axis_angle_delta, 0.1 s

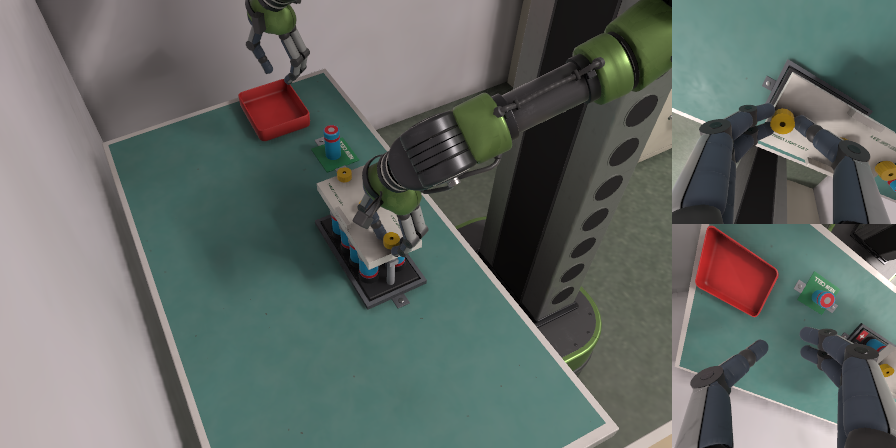R 363 -285 904, 0 0 -100, -58 82 0, 35, tips 0 -26 145, 12 26 146, -12 26 146. L 346 116 833, 0 1 -100, 40 -92 -1, 20, tips 0 19 145, 12 -19 147, -12 -18 146. Base. Camera 635 619 1557, -24 -60 -76, -90 43 -6

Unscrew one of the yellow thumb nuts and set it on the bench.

right position: 0.0 0.0 0.0; gripper: 3.5; thumb: 0.0 0.0 0.0; index: 0.0 0.0 0.0; middle: 0.0 0.0 0.0
left position: -0.1 -0.1 0.1; rotation: -0.01 0.01 -1.00 40.5; gripper: 2.5; thumb: 0.0 0.2 0.0; index: 0.0 -0.2 0.0; middle: 0.0 -0.3 0.0
base: 0.0 0.0 0.0
